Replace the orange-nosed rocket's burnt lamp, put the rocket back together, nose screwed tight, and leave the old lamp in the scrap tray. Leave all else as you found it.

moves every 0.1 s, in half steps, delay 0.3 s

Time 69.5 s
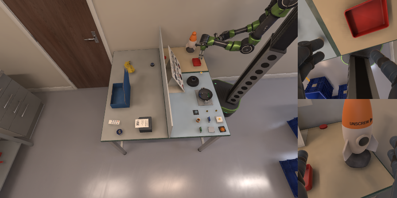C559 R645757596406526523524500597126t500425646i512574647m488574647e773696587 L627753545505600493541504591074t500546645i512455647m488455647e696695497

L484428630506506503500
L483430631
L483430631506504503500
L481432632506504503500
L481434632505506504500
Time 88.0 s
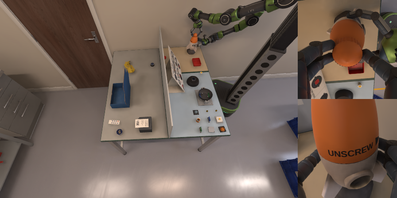C559 R619763602406526524524500597079t500453645i512549646m488550647e742694593 L617738603500600500599500490039t500529645i512473646m488474646e658662544

L503498496502364499500t500480494
L504498498502360499500t500481494
Ri500476498m500478498 L504498498502360499500m500514497
L504498498502360499500t500482495i500514497m500513497
L502498499503360501500i500513497
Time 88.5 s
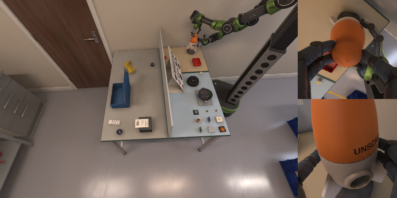C559 R619763602406526523524500597079t500453645i512549646m488550647e741694593 L617738602500600499568501574036t500528644i512474646m488475646e667676531

L502498499503360501500
L502498499504360503500t500483495i500512497m500512497
L502498499502368504500t500484496m500511497
L500498500502404504500i500511497
L500498500502444504500t500485496
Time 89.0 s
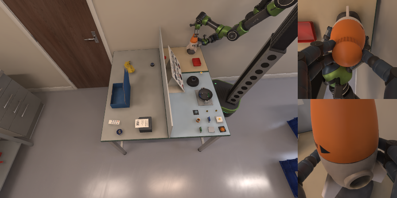C559 R619763602406526523524500597079t500453645i512549646m488550646e742694593 L618738602501600499479501598036t500528644i512474646m488475646e679686523

Lm500510497
hold
Li500510497
hold
Lt500489497i500508498m500507498
